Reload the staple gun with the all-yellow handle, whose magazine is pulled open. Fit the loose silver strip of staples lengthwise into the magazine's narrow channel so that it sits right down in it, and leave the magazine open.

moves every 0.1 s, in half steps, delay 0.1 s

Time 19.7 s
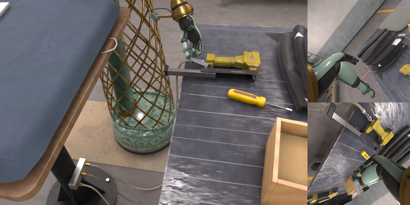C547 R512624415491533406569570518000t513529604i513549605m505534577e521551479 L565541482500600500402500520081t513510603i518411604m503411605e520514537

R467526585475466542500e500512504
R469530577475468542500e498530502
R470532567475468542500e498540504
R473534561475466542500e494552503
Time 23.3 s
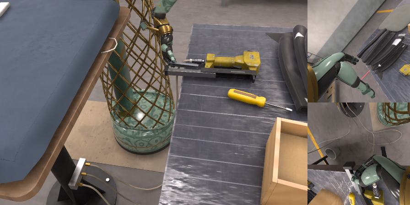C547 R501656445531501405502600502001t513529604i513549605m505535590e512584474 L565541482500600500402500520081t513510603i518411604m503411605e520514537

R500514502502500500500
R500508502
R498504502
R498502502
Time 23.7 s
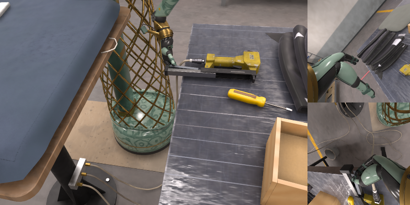C547 R501658444531502405501600503001t513529604i513549605m505535590e510586474 L565541483500600500402500520081t513510603i518411604m503411605e520514537

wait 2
Rm499502505
hold
Rm499502505
Rm500503505
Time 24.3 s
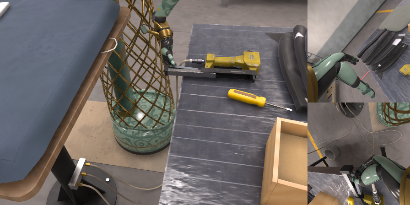C547 R501658444531502405501600503002t513529604i513549605m504536595e510586474 L565541483500600500402500520081t513510603i518411604m503411605e520514537

hold
hold
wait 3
R498502504
R497502506500502500500
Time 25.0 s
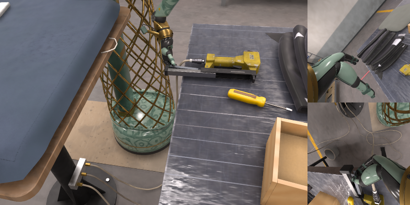C547 R501658444531502405501600503003t513529604i513549605m504539599e510586474 L565541483500600500402500520081t513510603i518411604m503411605e520514537

R498500502
hold
R498500496
R499500494
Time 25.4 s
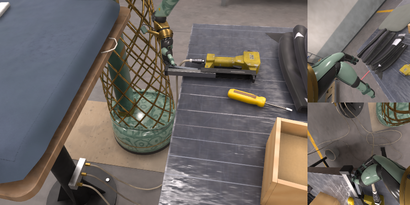C547 R501659445530502405501600503003t513529604i513549605m504539599e510586474 L565541483500600500402500520081t513510603i518411604m503411605e520514537

R497500494
R497500494
R497500494
R496498496
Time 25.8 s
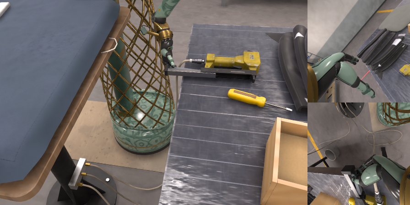C547 R500659443530503405501600503003t513529604i513549605m504539599e510586473 L565541483500600500402500520081t513510603i518411604m503411605e520514537

R498500498
R498500498
R498500500
hold
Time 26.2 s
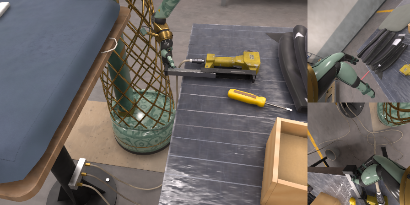C547 R500659442530502405501600503003t513529604i513549605m504539599e510586473 L565541483500600500402500520081t513510603i518411604m503411605e520514537

hold
Rt499494500i499505500
Rt498483499i499509499
Rt498483499
Ri499510500
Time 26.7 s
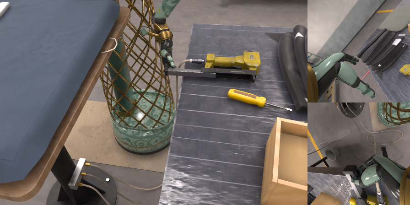C547 R500659442530502405501600503009t512524604i513552605m504539599e510586473 L565541483500600500402500520081t513510603i518411604m503411605e520514537

Rt500498501i502506501
Rt500503501i503503501
Rt501505501i504500500
Ri503499500
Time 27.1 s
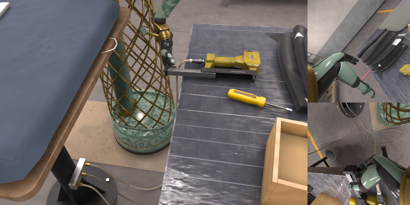C547 R500659442530502405501600503024t511514604i514561605m504539599e510586473 L565541483500600500402500520081t513510603i518411604m503411605e520514537

hold
Rt500501500
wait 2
R498500498
R497500494
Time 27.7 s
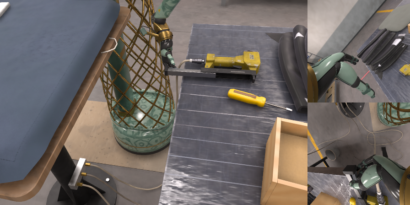C547 R500659442530502405501600503020t512517604i517560605m504539599e510586473 L565541483500600500402500520081t513510603i518411604m503411605e520514537

R497500494
R497500494
R497500494
R499500494
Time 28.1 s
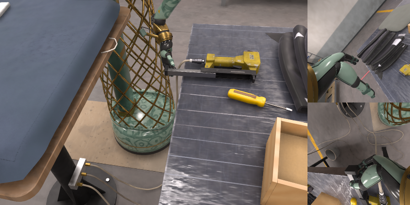C547 R500659440530502405501600503020t512517604i517560605m504539599e511586472 L565541483500600500402500520081t513510603i518411604m503411605e520514537

R498500496
hold
R498500500m500500501
hold
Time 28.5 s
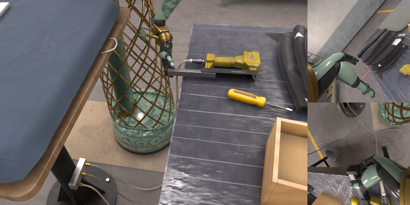C547 R500659439530502405501600503020t512517604i517560605m504539599e511586471 L565541483500600500402500520081t513510603i518411604m503411605e520514537

Rm499500501
Rm499500501
R498500502
R499500508m500501501
R500498514m501502501
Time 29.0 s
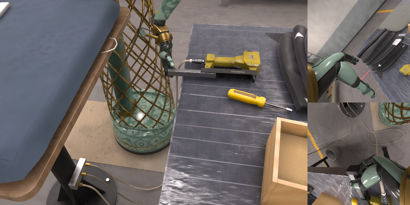C547 R500659439530502405501600503019t512517604i517560605m503538599e511586471 L565541483500600500402500520081t513510603i518411604m503411605e520514537

R502494520m501501500
R502490522m500500499
R502478518
R500464514
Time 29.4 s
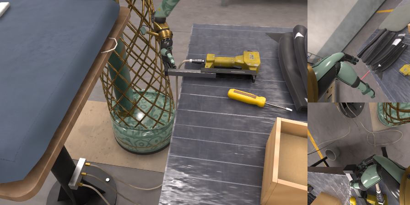C547 R500657443530503405501600503020t512517604i517560605m504539600e512584473 L565541483500600500402500520081t513510603i518411604m503411605e520514537

R499450510
R499438506e527454495
R500432502e526450485
R498434500e521456474 L496500504
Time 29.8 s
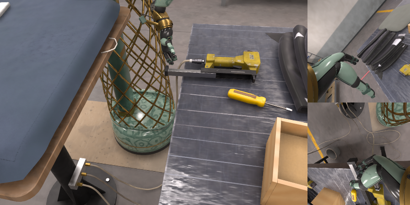C547 R501647444530503405501600504019t512517604i517560605m504539599e516577473 L565541483500600500402500520081t513510603i518411604m503411605e520514537

R498446502e514464479
R498460502e509472491
R498478502
hold
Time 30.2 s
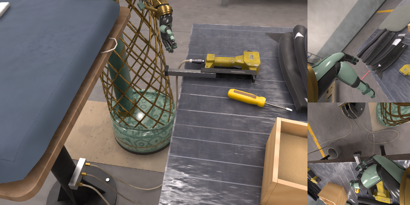C547 R501634444531503405501600504019t512517604i517560605m504539599e520569470 L565541482500600500402500520081t513510603i518411604m503411605e520514537

hold
hold
hold
hold
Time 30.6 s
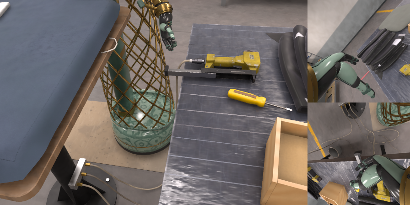C547 R501634444530503405501600503019t512517604i517560605m504539599e520568470 L565541483500600500402500520081t513510603i518411604m503411605e520514537

hold
hold
hold
hold
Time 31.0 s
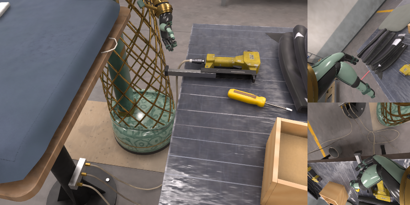C547 R501634444530503405501600503019t512517604i517560605m504539599e520568470 L565541483500600500402500520081t513510603i518411604m503411605e520514537

done
